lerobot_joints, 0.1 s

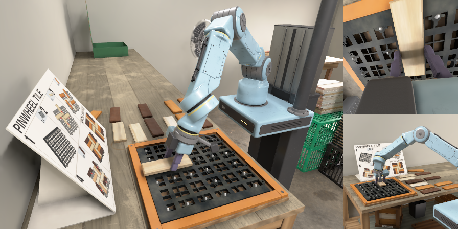R joints -30 55 15 75 -52 49 52, 616 389 907, 34 -1 -94, 0 -100 1, 45. Torso joints 540. Base. Camera 777 847 1304, -29 -85 -44, -95 32 0
{"j1.pos": -30.3, "j2.pos": 54.9, "j3.pos": 15.5, "j4.pos": 74.6, "j5.pos": -51.9, "j6.pos": 48.8, "j7.pos": 52.0, "grip.pos": 63, "t1.pos": 539.7, "forward.pos": 0.0, "left.pos": 0.0, "turn_left.pos": 0.0}

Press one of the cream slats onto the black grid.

{"j1.pos": -29.9, "j2.pos": 56.6, "j3.pos": 15.6, "j4.pos": 74.3, "j5.pos": -51.6, "j6.pos": 47.5, "j7.pos": 52.4, "grip.pos": 50, "t1.pos": 538.6, "forward.pos": 0.0, "left.pos": 0.0, "turn_left.pos": 0.0}
